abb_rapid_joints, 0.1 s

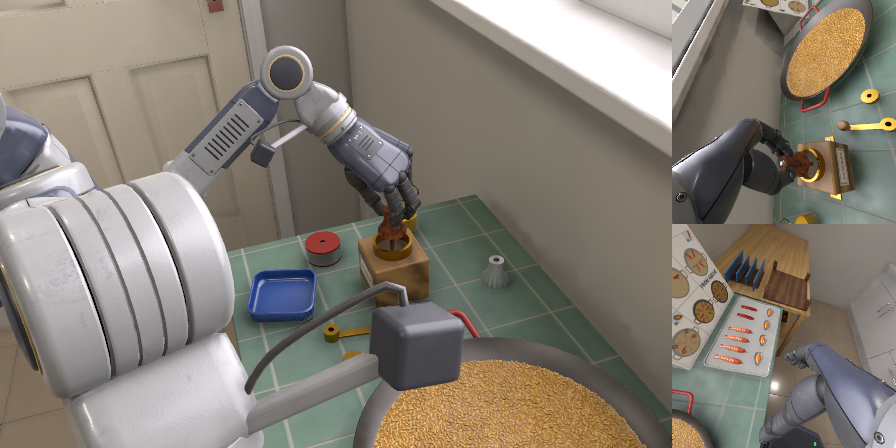R joints -54 83 65 108 -97 -87 44, 459 -256 279, 25 18 -95, -2 -98 -19, 96, tips 15 -12 123, 21 106 124, 4 106 125, -13 107 122, -28 104 102. L joints 39 34 -16 94 35 -92 -61, 534 346 144, 23 24 -94, -73 68 0, 14, tips 16 -32 124, 24 -60 125, 7 -62 125, -10 -41 57, -21 -41 52. Torso joints 571. Base. Camera 481 -351 633, -3 81 -58, 100 -3 -8
T_ROB_R: MoveAbsJ [-54.4,82.8,65.5,107.6,-97.4,-87.2,44.1], vmax, fine, tool0;
T_ROB_R: g_MoveTo 96.0;
T_ROB_R: Set_thumb [14.9,-12.0,123.1];
T_ROB_R: Set_index [21.1,105.6,124.2];
T_ROB_R: Set_middle [3.9,106.3,125.3];
T_ROB_R: Set_ring [-12.6,106.7,121.6];
T_ROB_R: Set_little [-28.1,104.4,102.2];
T_ROB_L: MoveAbsJ [39.1,33.8,-15.6,94.3,35.1,-92.1,-60.7], vmax, fine, tool0;
T_ROB_L: g_MoveTo 13.9;
T_ROB_L: Set_thumb [15.7,-32.1,124.2];
T_ROB_L: Set_index [23.8,-60.2,124.9];
T_ROB_L: Set_middle [6.5,-62.0,125.4];
T_ROB_L: Set_ring [-9.9,-41.1,56.9];
T_ROB_L: Set_little [-21.4,-41.0,51.5];
Set_torso [571.2];
Set_base [0.0,0.0,0.0];

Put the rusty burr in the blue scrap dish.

T_ROB_L: MoveAbsJ [38.5,38.5,-14.8,95.4,36.3,-96.9,-57.6], vmax, fine, tool0;
T_ROB_L: g_MoveTo 0.2;
T_ROB_L: Set_thumb [15.8,-45.7,120.2];
T_ROB_L: Set_index [22.8,-55.3,123.4];
T_ROB_L: Set_middle [5.9,-54.4,122.4];
T_ROB_L: Set_ring [-10.3,-42.6,56.2];
T_ROB_L: Set_little [-21.0,-41.0,51.5];
Set_base [-0.1,0.0,0.0];
